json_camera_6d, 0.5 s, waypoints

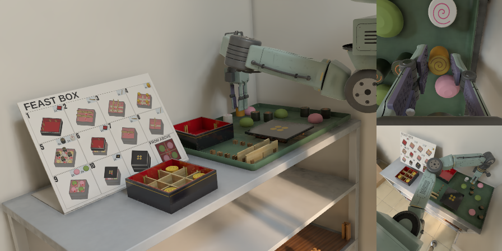R 196 -81 1634, 10 95 28, -66 -15 74, 32. Base. Camera 458, -10 -96 -28
{"arm": {"position": [0.196, -0.081, 1.634], "rotation": [-0.747, 0.257, -0.613, -0.658, -0.151, 0.738], "gripper": 0.032}, "base": [0.000, 0.000, 0.000]}

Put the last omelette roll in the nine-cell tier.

{"arm": {"position": [0.184, -0.108, 1.609], "rotation": [-0.726, 0.261, -0.636, -0.681, -0.153, 0.716], "gripper": 0.031}, "base": [0.000, 0.000, 0.000]}
